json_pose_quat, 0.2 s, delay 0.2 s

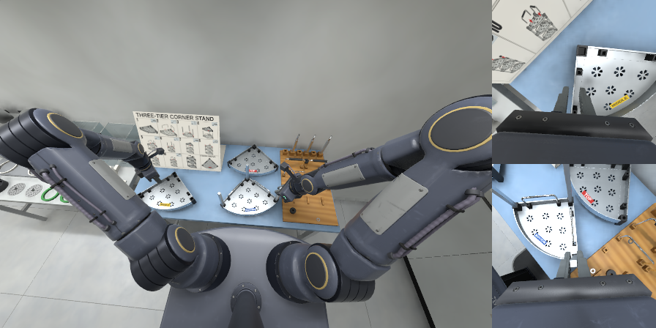R 346 -112 134, 25 35 -90, 82 -58 0, 11. L 391 473 68, 0 0 -100, -71 -71 0, 20. Base. Camera 42 6 785, 55 4 -84, 8 -100 0
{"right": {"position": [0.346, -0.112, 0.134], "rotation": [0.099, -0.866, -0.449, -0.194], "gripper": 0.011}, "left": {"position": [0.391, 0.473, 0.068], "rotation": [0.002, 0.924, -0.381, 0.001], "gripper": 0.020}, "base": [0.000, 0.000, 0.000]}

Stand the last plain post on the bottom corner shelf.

{"right": {"position": [0.346, -0.112, 0.132], "rotation": [0.099, -0.867, -0.449, -0.193], "gripper": 0.000}, "left": {"position": [0.390, 0.473, 0.038], "rotation": [0.000, 0.924, -0.381, 0.001]}}
